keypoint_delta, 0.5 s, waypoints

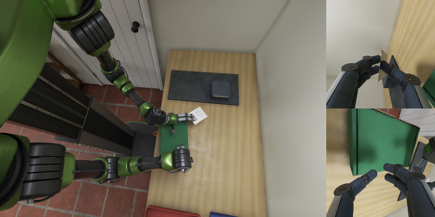R 23 918 90, -3 86 52, -20 -51 84, 13, tips 0 -15 145, 12 14 147, -12 15 147. L 86 907 271, 99 15 7, -14 99 -6, 0, tips 0 5 145, 12 -7 147, -12 -7 146. Base. Camera 1881, -8 93 35, 100 9 0

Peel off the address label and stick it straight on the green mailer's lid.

R499501502500502498498497505t500500500i500500500m500500500 L397518491480495386480495384t500488494i500511495m500509496 B500500500
